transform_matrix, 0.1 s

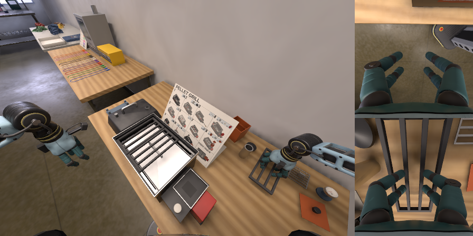R 357 -448 65, 1 0 -100, -72 -70 -1, 33, tips 19 -24 130, 19 25 131, -19 25 131, -19 -24 131. L 352 390 210, 0 0 -100, -72 -70 0, 44, tips 19 30 131, 19 -30 131, -19 -30 131, -19 30 131. Base. Head 0 47. Camera 133 -1 661, 68 0 -73, 0 -100 0
right matrix: 0.697 -0.717 0.008 0.357 -0.717 -0.697 0.005 -0.448 0.002 -0.009 -1.000 0.065; gripper: 0.033; thumb: 0.019 -0.024 0.130; index: 0.019 0.025 0.131; middle: -0.019 0.025 0.131; ring: -0.019 -0.024 0.131
left matrix: 0.696 -0.718 0.000 0.352 -0.718 -0.696 -0.002 0.390 0.002 0.001 -1.000 0.210; gripper: 0.044; thumb: 0.019 0.030 0.131; index: 0.019 -0.030 0.131; middle: -0.019 -0.030 0.131; ring: -0.019 0.030 0.131
base: 0.000 0.000 0.000
head: 0.001 0.820

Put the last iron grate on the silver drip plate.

right matrix: 0.698 -0.716 0.005 0.356 -0.716 -0.698 0.004 -0.424 0.000 -0.007 -1.000 0.142; gripper: 0.018; thumb: 0.019 -0.005 0.124; index: 0.019 -0.006 0.117; middle: -0.019 -0.006 0.117; ring: -0.019 0.007 0.117
left matrix: 0.696 -0.718 0.001 0.352 -0.718 -0.696 -0.002 0.390 0.002 0.001 -1.000 0.210
